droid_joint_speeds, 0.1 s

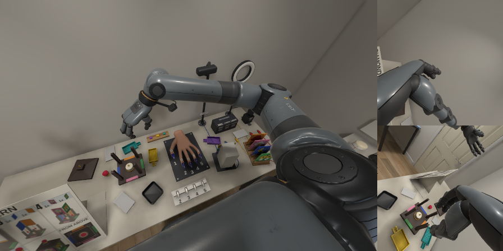R joints 58 51 -53 116 95 -61 -40, 488 25 1106, 15 11 -98, -27 96 7, 43, tips 17 17 124, 26 77 125, 6 77 125, -13 40 66. L joints -41 23 59 136 -88 43 -108, 370 432 1306, 84 -54 5, -53 -81 25, 96, tips 17 13 122, 29 -106 123, 6 -107 125, -18 -107 121. Torso joints 777. Base. Head -23 51. Camera 120 -30 1526, 58 -25 -78, -40 -92 0

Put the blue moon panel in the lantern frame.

[-0.28, 0.62, 0.34, 0.32, 0.35, -0.24, -0.71, 0.55, 0.000, 0.000, 0.000, 0.000, 0.000, 0.000, 0.000, 0.000, 0.000, 0.000, 0.000, 0.000, 0.00, -0.01, 0.00, 0.00, 0.01, 0.00, -0.01, 0.00, 0.000, 0.000, 0.000, 0.000, 0.000, 0.000, 0.000, 0.000, 0.000, 0.000, 0.000, 0.000, 0.000, 0.000, 0.000, 0.00, 0.00, 0.00]
